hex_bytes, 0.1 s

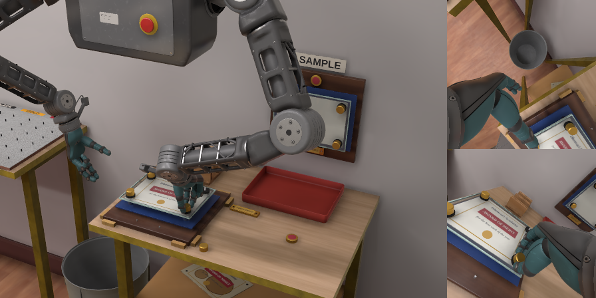R -91 951 1433, 0 100 0, 39 0 92, 17, tips 16 29 124, 23 60 125, 7 61 125, -10 40 65. L -361 931 1619, 78 50 -37, 45 -87 -21, 96, tips 15 12 123, 24 -106 124, 6 -106 125, -10 -41 66. Base. Camera 1025, 1 47 88, 100 -1 0

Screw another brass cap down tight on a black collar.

8078027FC802800894FF280A85F7BD7F77D17DF8007CF7DE800800800800800800800800800000800800800800800800800800800800800800800800800
